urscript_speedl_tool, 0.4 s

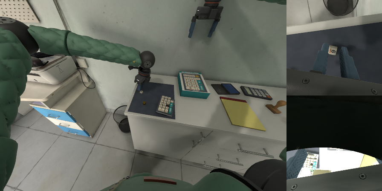R 328 140 637, 0 100 0, 99 0 11, 110. L -20 421 503, -18 98 10, 53 1 85, 22. Camera 465, 0 70 71, 100 0 0

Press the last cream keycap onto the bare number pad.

speedl(in_tool([0.000, -0.001, 0.000, 0.00, 0.00, 0.00]), a=5) # right
rq_move(0) # right
speedl(in_tool([-0.009, 0.001, 0.036, -0.03, -0.01, 0.02]), a=5) # left
rq_move(204) # left
